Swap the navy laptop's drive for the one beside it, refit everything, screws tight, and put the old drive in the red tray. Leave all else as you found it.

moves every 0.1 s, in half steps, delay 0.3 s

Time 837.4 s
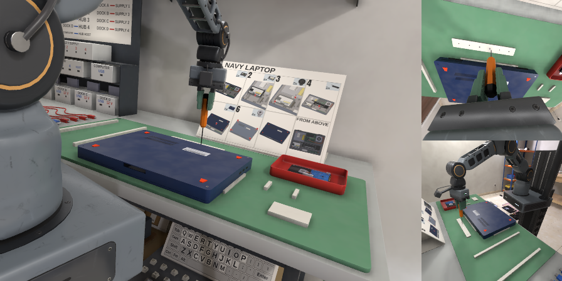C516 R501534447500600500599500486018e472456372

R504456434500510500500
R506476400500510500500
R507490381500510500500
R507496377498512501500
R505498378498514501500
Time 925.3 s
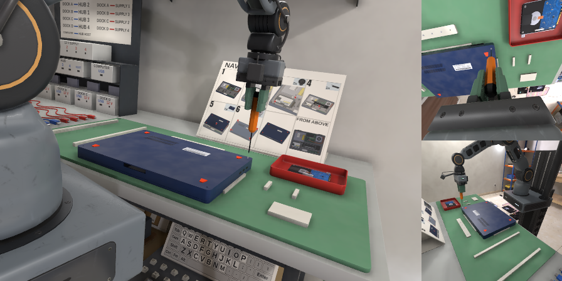C516 R530525414500600500590500456018e481442353

R500500500
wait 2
R500506500
R501512502
R501514502
R500510500
R500506500
R502506499500492500500
R503504498500452500500
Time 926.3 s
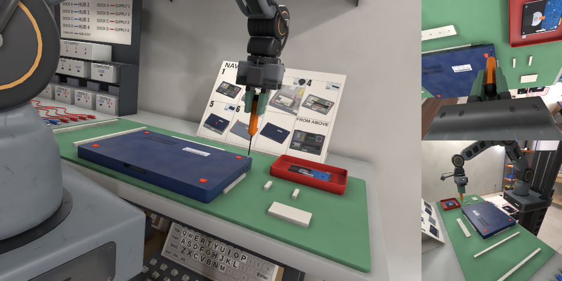C516 R530528414500600500590500456018e482443354

R508504498500406500500
R509504500499382498500
R510504501499376498500
R508504502499374498500
R509506504500376500500
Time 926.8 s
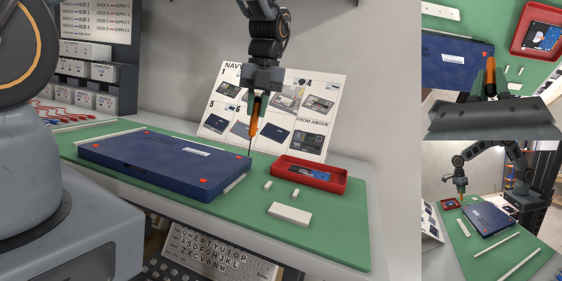C516 R532528414500600500600500510018e483444354

R507504505500376500500
R506504506500376500500
R502504508499374498500
R500504509499374498500
R499504507499376498500
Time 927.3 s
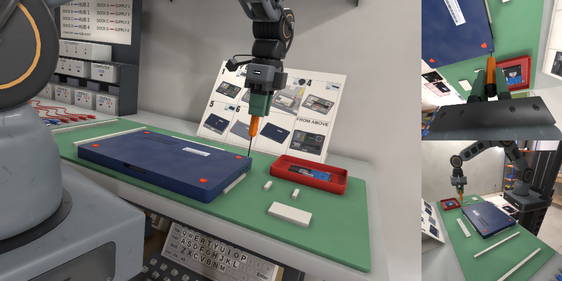C516 R533528415500600500535500594018e484445355

R498504508500376500500
R495504507500376500500
R494504506499374498500
R493504504499374498500
R492504502500376500500
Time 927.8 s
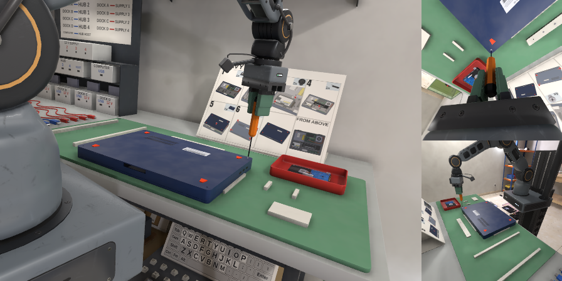C516 R533528418500600500431500572018e484446356

R491504500500376500500
R492504498500376500500
R492504498499376498500
R493504495500376500500
R494504494500376500500
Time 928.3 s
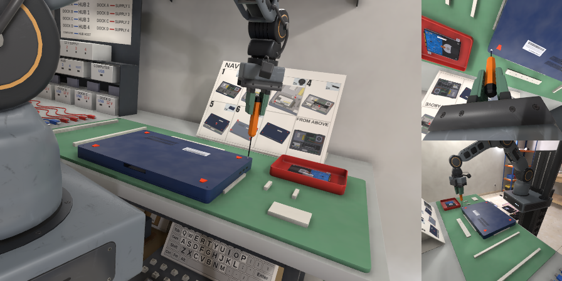C516 R531528418500600500405500468018e483446356

R496504493500376500500
R498504492500376500500
R500504491500376500500
R501504490500376500500
R502504492500384500500
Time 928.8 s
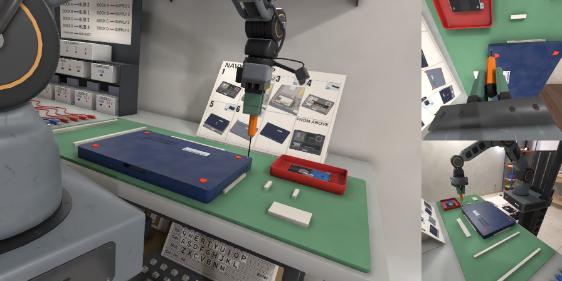C516 R529528416500600500488500401018e482444355

R503500494500426500500
R502498499500472500500
R500496500
R500494500
R500492500
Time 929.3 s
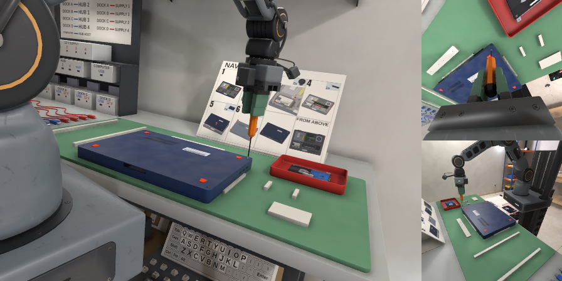C516 R530528415500600500561500421018e482443354

R500490500
R500488500
R500488500
R500492500
hold
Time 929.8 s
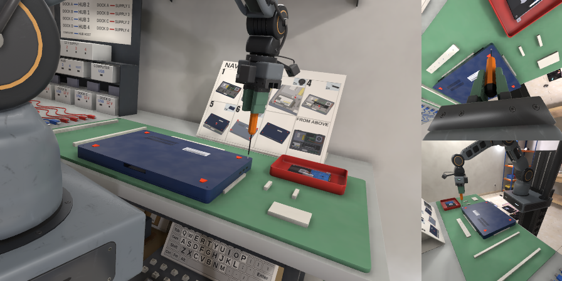C516 R530526415500600500561500420018e481443354

hold
R499500503500546500500
R498502505500592500500
R498502508500612500500
R500500509500612500500
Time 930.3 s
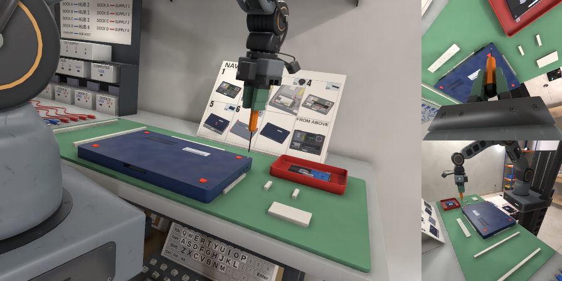C516 R530525415500600500551500414018e481443354

R502500508500614500500
R504500507501614502500
R504500507501614502500
R506498506500614500500
R506500503500614500500
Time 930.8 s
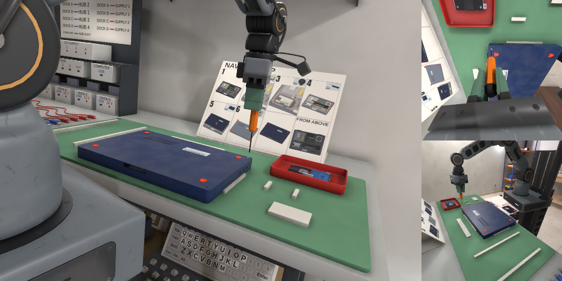C516 R530526417500600500452500412018e481444355

R508500502500614500500
R507500501501614502500
R509500500501614502500
R508500498500614500500
R507500496498614501500
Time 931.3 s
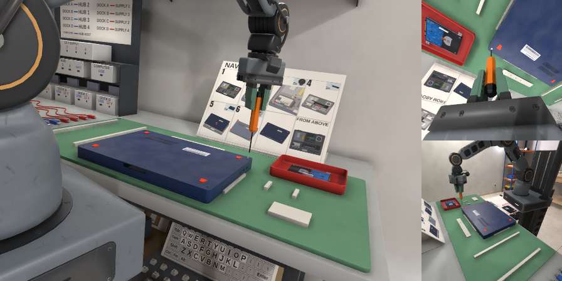C516 R532526418500600500400500497018e482445356

R506498494500614500500
R506498494500614500500
R503500494501614502500
R502500492501614502500
R500500491500614500500
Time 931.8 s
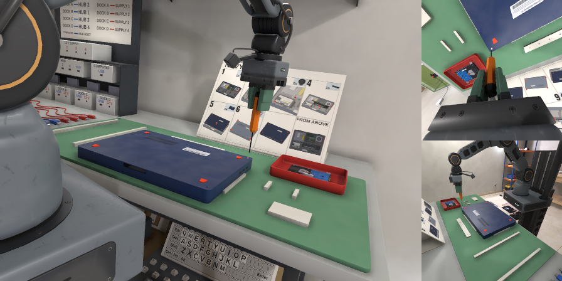C516 R533525417500600500446500584018e483445356

R500498491500614500500
R498500492500614500500
R496500493500614500500
R494500494500614500500
R494500497500614500500
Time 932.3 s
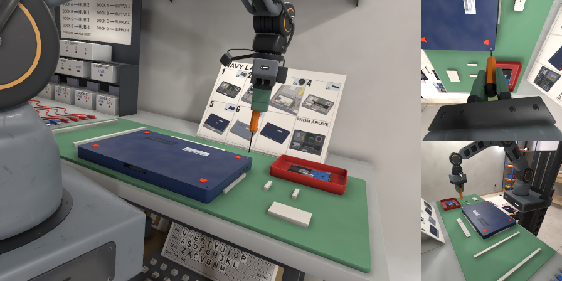C516 R533525415500600500545500589018e483444354

R492500498501616502500
R492498498501614502500
R491498500500614500500
R492500502500606500500
R494502501500568500500
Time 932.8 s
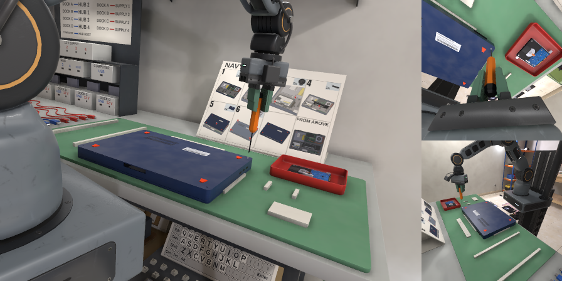C516 R532525414500600500600500506018e482443353

R498500501500526500500
hold
hold
R500500500500500500500
hold
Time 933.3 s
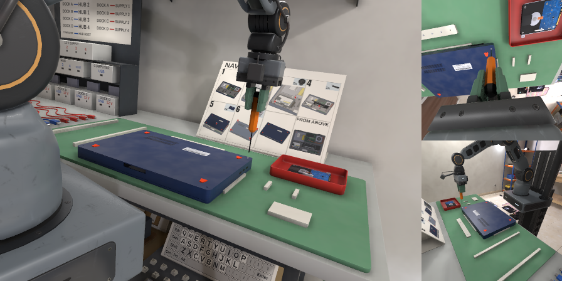C516 R530525414500600500590500456018e481442353

hold
R499506498
R499510498
R500512500
R501510502
R500508500
R502506499500492500500
R503504498500452500500
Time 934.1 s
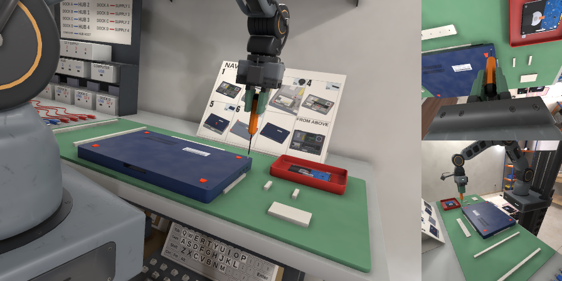C516 R530528414500600500590500456018e482443354

R508504498500406500500
R509504500500382500500
R510504501499376498500
R508504502499374498500
R506504503500374500500
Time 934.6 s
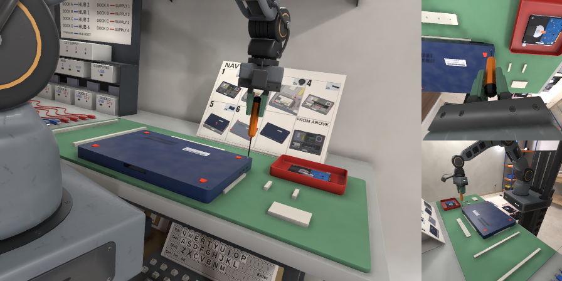C516 R531528414500600500600500499018e483444354

R507504505500376500500
R504504507499376498500
R502504508499374498500
R502504508499374498500
R499504507500374500500
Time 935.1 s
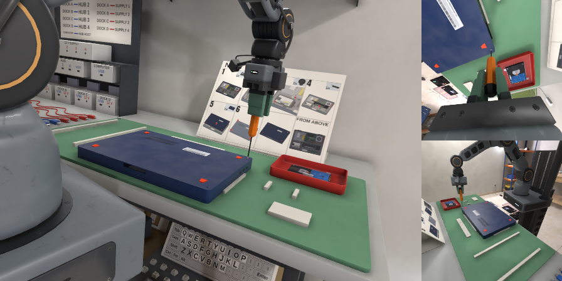C516 R533528415500600500545500589018e484445355

R498504508500376500500
R495504507499376498500
R494504506499374498500
R493504504500374500500
R492504502500374500500
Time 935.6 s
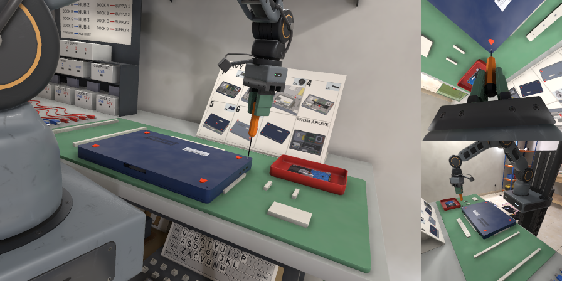C516 R533528417500600500439500579018e484446356

R491504500499376498500
R490504499499374498500
R494504497500374500500
R494504494500376500500
R494504494500376500500
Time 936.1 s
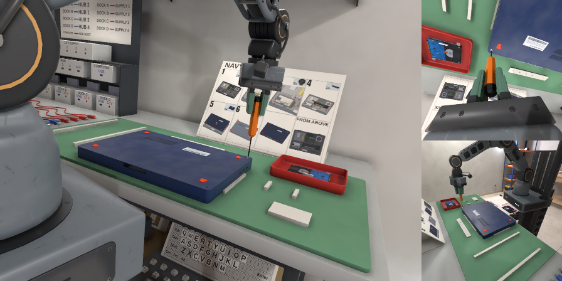C516 R531528418500600500402500480018e483446356

R496504493499374498500
R498504492499374498500
R500504491500374500500
R501504490500374500500
R502504492500384500500
